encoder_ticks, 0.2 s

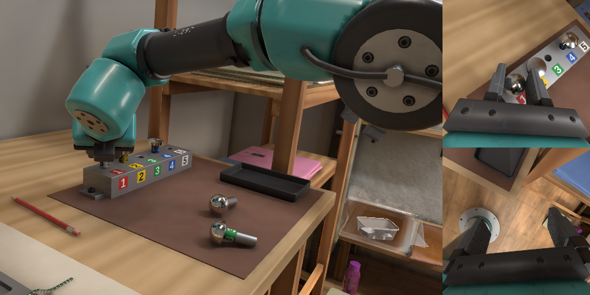R joints -7 17 130 -48 19 -169, 547 -237 153, 37 13 -92, 58 -81 11, 94. L joints -6 70 37 27 38 117, 936 85 79, 56 -58 -59, -73 -69 0, 34. Camera 457 582 281, 43 -87 -26, -88 -47 11
1966,2240,3526,1503,2261,120,94,1977,2839,2473,2357,2484,3375,34

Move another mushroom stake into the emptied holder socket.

1966,2240,3527,1503,2261,120,94,1970,2822,2474,2343,2495,3396,0
